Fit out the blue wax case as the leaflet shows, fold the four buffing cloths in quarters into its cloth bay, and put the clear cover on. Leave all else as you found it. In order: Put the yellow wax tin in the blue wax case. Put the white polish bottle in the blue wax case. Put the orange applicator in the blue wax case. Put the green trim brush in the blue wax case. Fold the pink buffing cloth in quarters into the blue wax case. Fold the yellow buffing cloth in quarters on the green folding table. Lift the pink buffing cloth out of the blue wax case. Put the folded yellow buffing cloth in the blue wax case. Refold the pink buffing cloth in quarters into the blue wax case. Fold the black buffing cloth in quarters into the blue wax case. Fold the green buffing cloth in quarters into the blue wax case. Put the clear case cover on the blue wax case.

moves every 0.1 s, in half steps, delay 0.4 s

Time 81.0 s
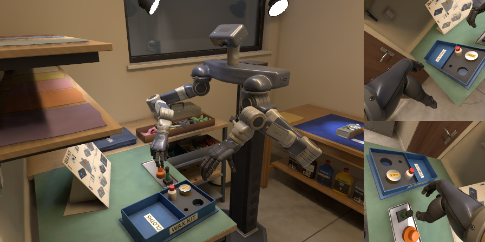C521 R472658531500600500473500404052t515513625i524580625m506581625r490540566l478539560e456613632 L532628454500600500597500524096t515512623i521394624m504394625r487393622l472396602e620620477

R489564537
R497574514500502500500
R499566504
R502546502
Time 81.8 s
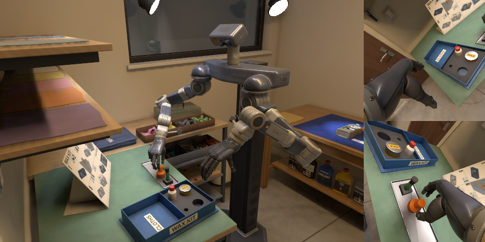C521 R466676548500600500467500405052t515513625i524580625m506581625r490540566l478539560e467621651 L532628454500600500597500524096t515512623i521394624m504394625r487393622l472396602e620619477

R500498502t500504499i500496500m500496500
Ri500495500
Rt500505500m500495500
Rt500504500i500495500m500496500
Ri500495500m500496500
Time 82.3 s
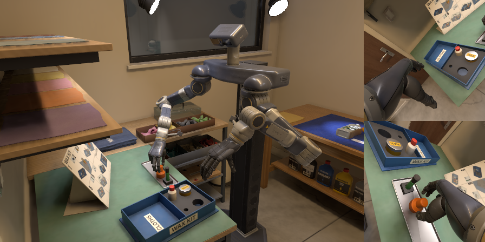C521 R466677548500600500467500405051t515514624i524580625m506580625r490540566l478539560e467622651 L532628454500600500597500524096t515512623i521394624m504394625r487393622l472396602e620619477

Rt500504500m500496500
Ri500496500m501496500
Rt500503500i500496500m501496500
Rt500504500i500496500m500496500
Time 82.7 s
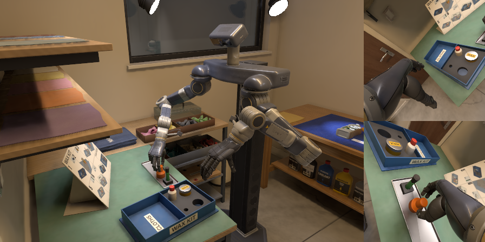C521 R466677548500600500467500405039t515520624i524573625m506574625r490540566l478539560e467621651 L532628454500600500597500524096t515512623i521394624m504394625r487393622l472396602e620619477

Rt500504500i500496500m500496500
Rt500504500i500496500m500496500
Rt500504500i500496500m500496500
Rt500504500i500495500m500496500
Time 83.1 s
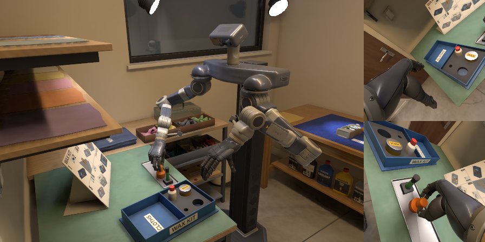C521 R466677548500600500467500405031t515523624i524568625m507569625r490540566l478539560e467621651 L532628454500600500597500524096t515512623i521394624m504394625r487393622l472396602e620619477

Rt500501500i500495500m500496500
R502500502i499499500m499500500
Rt501508498i499498499m500498499r500500499l501501499
Rt501516496i499495498m500496498r500500497l501500497
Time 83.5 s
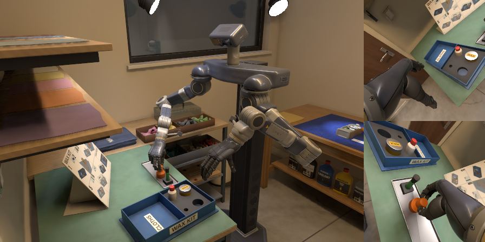C521 R466677548500600500467500405023t515527624i524564625m506565625r490540566l478539560e467621651 L532628454500600500597500524096t515512623i521394624m504394625r487393622l472396602e620619477

Rt502518495i499492497m500493497l501501497
Rr500500497
Ri498491497m499492497r500500497l501501497
Rt501516495
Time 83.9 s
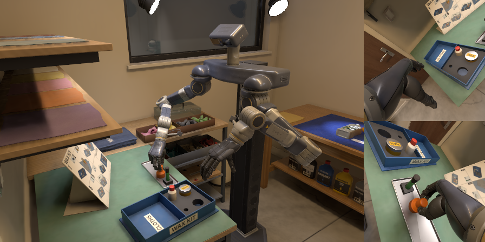C521 R466677548500600500467500405021t515528624i524563625m506564625r490540565l479539559e467621651 L532628454500600500597500524096t515512623i521394624m504394625r487393622l472396602e620619477

Rr500500497
Rr500501497l500500498
R502496502
R502480502r500501497l500500498e488484498
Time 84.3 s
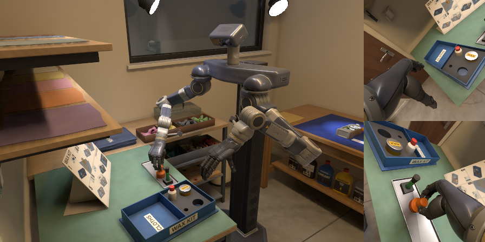C521 R466677548500600500467500405019t515529624i524563625m506564625r490540561l479540555e467622651 L532628454500600500597500524096t515512623i521394624m504394625r487393622l472396602e620619477

R500458500
R500434500
R502418502r500501499l500501499
R502414502
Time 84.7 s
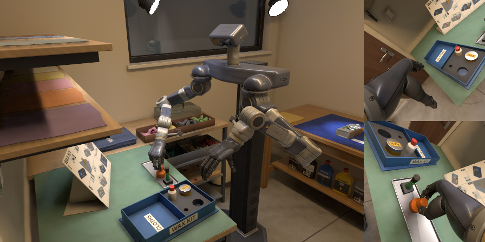C521 R466675548500600500467500405019t515529624i524563625m505564625r490541558l479540553e467620651 L532628454500600500597500524096t515512623i521394624m504394625r487393622l472396602e620620477

R504416499e476456489
R516426483500498500500r499501499l500501499e470456468
R528442463500494500500
R539470445500492500500
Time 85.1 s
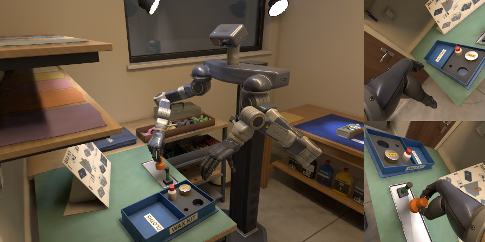C521 R466657548500600500467500405019t515529624i524563625m505564625r490542557l478541551e462613651 L532628454500600500597500524096t515512623i521394624m504394625r487393622l472396602e620620477

R547492436500492500500
R552500433500492500500e481500411
R552502431500490500500e485496409
R552502431500490500500e493500409
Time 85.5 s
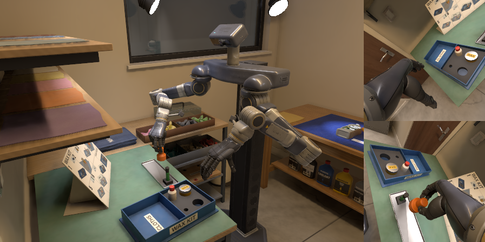C521 R472647540500600500471500404019t515529624i524563625m505564625r489543556l478542551e456606640 L532628454500600500597500524096t515512623i521394624m504394625r487393622l472396602e620620477

R552502433498492500500e501500411
R552502433498492500500
R550502432498490500500
R550500432500490500500t500516496
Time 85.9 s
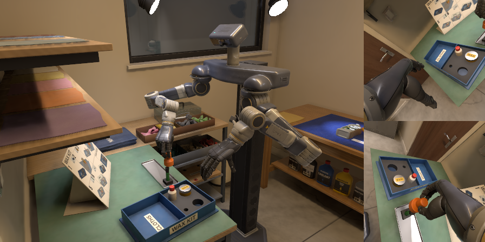C521 R483648525500600501478501403019t515529624i524563625m505564625r489543556l478542551e453606620 L532628454500600500597500524096t515512623i521394624m504394625r487393622l472396602e620619477

R550500432500492500500e520492418
R552502433498492502500e524490421
R552502433498490502500e529494426
R552500433498490500500e535496427
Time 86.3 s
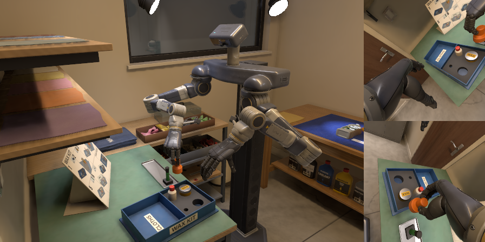C521 R494649509500600501484501401019t515529624i524563625m505564625r489543556l478542551e455606601 L532628454500600500597500524096t515512623i521394624m504394625r487393622l472396602e620620477

R550502432498492500500e538494430
R547512438498492500500e538500440
R541526447498492500500e538508450
R527552467498494500500e530522471
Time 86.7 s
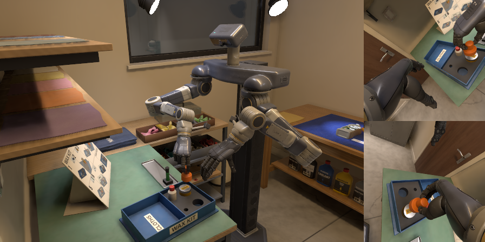C521 R505649494500600501491501400019t514529624i524563625m505564625r489543556l478542551e462604584 L532628454500600500597500524096t515512623i521394624m504394625r487393622l472396602e620619477

R513572486
R502566500
R499548504
R499524504
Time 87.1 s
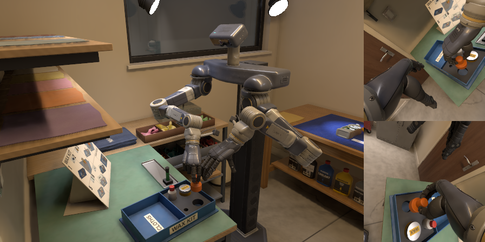C521 R514656482500600501497501400019t514529624i524563625m505564625r489543556l478542551e470606573 L532628454500600500597500524096t515512623i521394624m504394625r487393622l472396602e620619477

hold
hold
hold
hold
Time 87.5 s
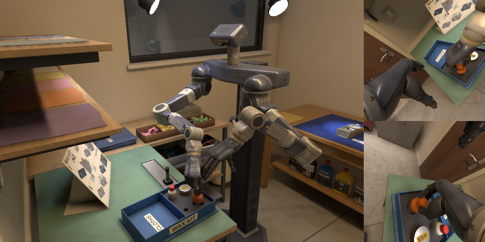C521 R514667481500600500497500400019t514529624i524563625m505564625r489543556l478542551e472612574 L532628454500600500597500523096t515512623i521394624m504394625r487393622l472396602e620619477

hold
R499498504
hold
R499498504
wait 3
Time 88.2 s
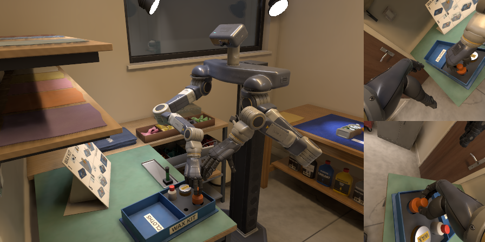C521 R514667481500600500497500400019t514529624i524563625m505564625r489543556l478542551e471612574 L532628454500600500597500524096t515512623i521394624m504394625r487393622l472396602e620619477

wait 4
R501502504
R501506504
R503508507
R503506507
R503504505
hold
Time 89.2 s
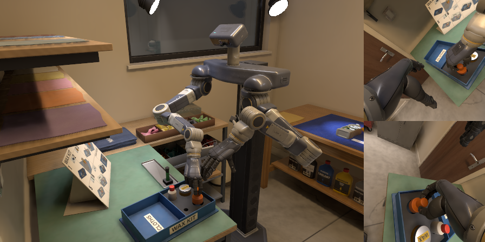C521 R514667482500600500497500400019t514529624i524563625m505564625r489543556l478542551e471612574 L532628454500600500597500524096t515512623i521394624m504394625r487393622l472396602e620619477

hold
hold
hold
R499500504
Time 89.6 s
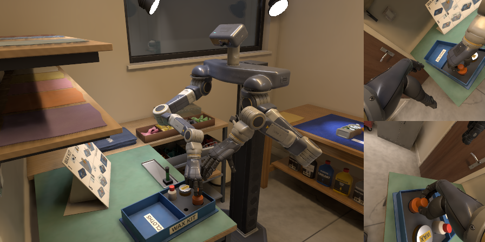C521 R514669482500600500497500400019t514529624i524563625m505564625r489543556l478542551e472613575 L532628454500600500597500524096t515512623i521394624m504394625r487393622l472396602e620619477

R499502504t502517495
R501502504
R502502502
R502504502
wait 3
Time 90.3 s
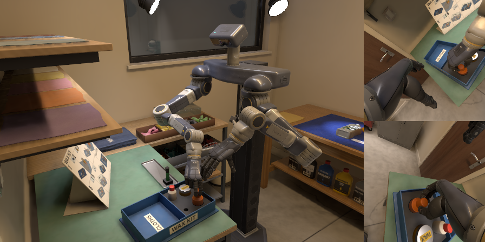C521 R514669482500600500497500400019t514529624i524563625m505564625r489543556l478542551e472613575 L532628454500600500597500524096t515512623i521394624m504394625r487393622l472396602e620619477

R500504502
R500510502
R501512504e503500496
R501512504
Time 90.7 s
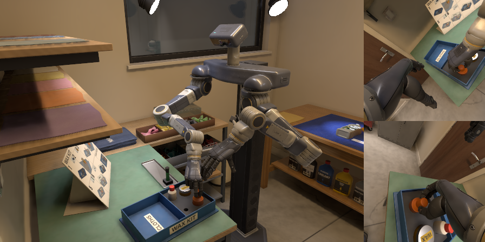C521 R514670482500600500497500400019t514529624i524563625m505564625r489543556l478542551e472614575 L532628454500600500597500524096t515512623i521394624m504394625r487393622l472396602e620619477

R500512502
R502512502
R502512502
R501512504
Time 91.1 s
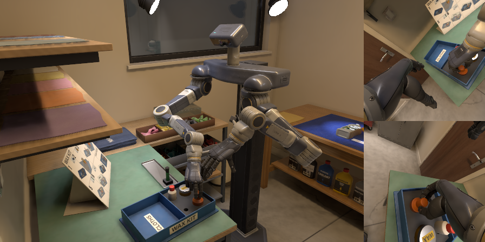C521 R514673482500600500497500400019t514529624i524563625m505564625r489543556l478542551e472614575 L532628454500600500597500524096t515512623i521394624m504394625r487393622l472396602e620619477

R499508504
R500506502
R500504502
R502504502
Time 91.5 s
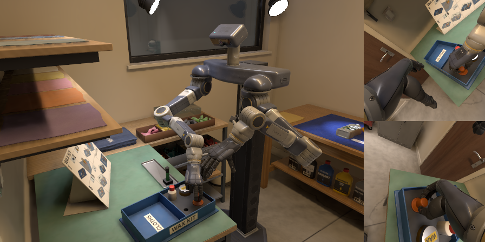C521 R514676482500600500497500400019t514529624i524563625m505564625r489543556l478542551e473616575 L532628454500600500597500524096t515512623i521394624m504394625r487393622l472396602e620619477

R502506502
hold
hold
hold
hold
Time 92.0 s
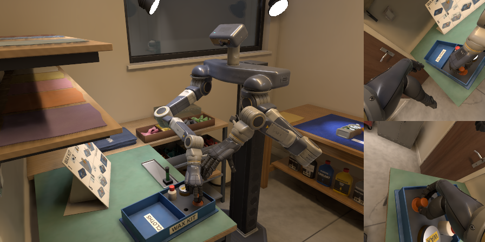C521 R514676482500600500497500400019t514529624i523563625m505564625r489543556l478542551e473616575 L532628454500600500597500523096t515512623i521394624m504394625r487393622l472396602e620619477

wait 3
R501502504t501509498i499495499m500496499
R501500504t500501500i500499500m500499500
Rt500499500i500501500m500501500
Rt500497500i500503500m500503500
Rt500497500i500504500m500504500 L501498504
Rt500493500i500508500m500507500r500499502l500499501
R500498502t501492500i500509500m500508500r500499504l500498504
Rt501494500m501507500l501497504
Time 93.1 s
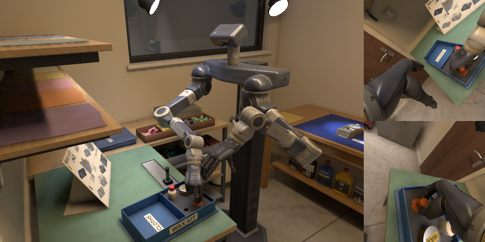C521 R514677482500600500497500400023t514527624i524564625m505565625r489543556l478542551e473616575 L532628454500600500597500524096t515512623i521394624m504394625r487393622l472396602e620619477

Rr500499506l501499505
hold
R502496502r500499505l500500503
R502480502r500500502
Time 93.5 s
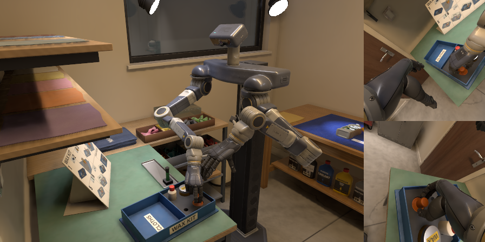C521 R514677482500600500497500400038t514520624i524573625m505573625r490541559l478540553e473616575 L532628454500600500597500524096t515512623i521394624m504394625r487393622l472396602e620620477

R502462502r500500502l500500502
R499440504e487468495
R499426506l501500501e485460493
R488430518500504500500e481468504
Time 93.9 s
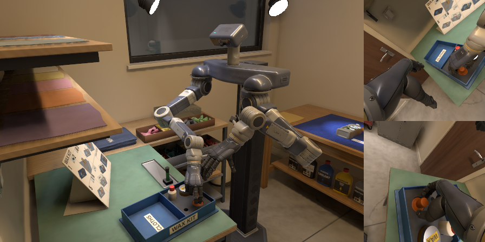C521 R514675482500600500497500400042t515518624i524575625m506575625r490540565l478539558e473616575 L532628454500600500597500524096t515512623i521394624m504394625r487393622l472396602e620620477

R477444536500506500500e473478523
R463466552500508500500e468492540
R457488563500510500500e465502554
R454500566502510500500
